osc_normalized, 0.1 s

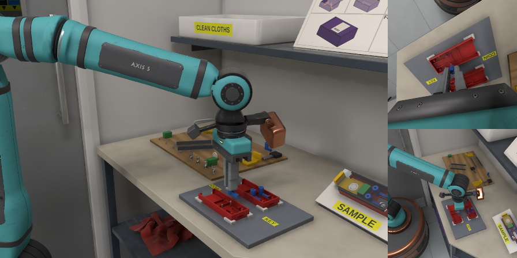R 496 -330 76, 1 0 -100, 26 97 1, 12. Camera -48 -973 482, 54 78 -31, 82 -57 -2

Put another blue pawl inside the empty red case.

[-0.001, -0.002, -0.002, 0.000, 0.000, 0.000, 0.85]
